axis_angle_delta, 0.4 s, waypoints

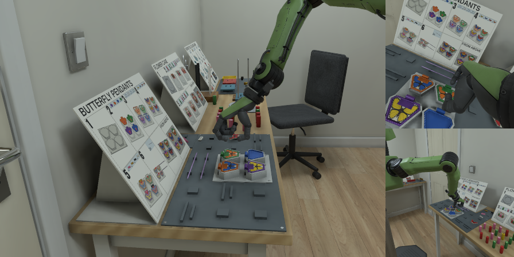R 434 -379 61, 5 23 -97, 96 -28 -1, 14, tips 17 26 107, 18 67 107, 7 44 75, -10 41 66. Base. Camera 614 507 421, -7 -94 -32, -99 9 -6

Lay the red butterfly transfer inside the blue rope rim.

position: -2.8 -14.5 -4.0; rotation: -0.92 0.29 -0.27 4.2; gripper: 1.8; thumb: -0.1 -0.2 0.0; index: -0.1 0.3 0.0; middle: 0.0 0.0 -0.1; ring: 0.0 0.0 0.0
base: 0.0 0.0 0.0
